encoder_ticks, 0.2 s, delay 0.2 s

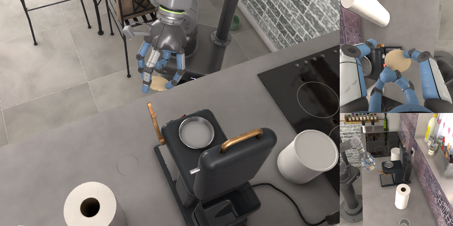R joints 81 46 133 104 121 -89 58, 439 28 275, 52 -5 -85, -84 17 -52, 30, tips 0 -66 146, 32 0 149, 0 -21 94, -33 0 149. Camera 857 152 911, -46 -9 -88, -26 96 3
2972,2571,3564,3235,3424,1036,2703,30,0,-66,146,32,0,149,0,-21,94,-33,0,149

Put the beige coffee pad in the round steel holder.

2701,2452,3362,3027,3441,1086,2579,29,0,-66,146,24,1,146,0,-21,95,-26,0,147
